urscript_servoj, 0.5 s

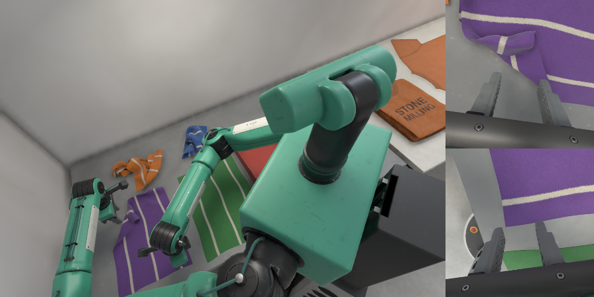R joints 61 -16 -91 88 -119 96 45, 345 248 66, 1 0 -100, 84 -54 1, 38. L joints 72 43 -82 89 77 -85 -78, 640 264 96, 0 0 -100, -84 55 -1, 46. Torso joints 691. Base. Camera 51 301 957, 37 -46 -80, -85 -53 -9
servoj([1.0646, -0.2826, -1.5844, 1.5281, -2.0772, 1.6720, 0.7856]) # right
rq_move(166) # right
servoj([1.2637, 0.7566, -1.4363, 1.5505, 1.3458, -1.4806, -1.3620]) # left
rq_move(149) # left
set_torso([0.691])
set_base([0.000, 0.000, 0.0000])

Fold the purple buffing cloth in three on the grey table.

servoj([1.0641, -0.2826, -1.5852, 1.5276, -2.0779, 1.6712, 0.7857]) # right
servoj([1.2535, 0.7511, -1.4315, 1.5517, 1.3350, -1.4817, -1.1850]) # left
set_base([0.000, 0.000, -0.0001])
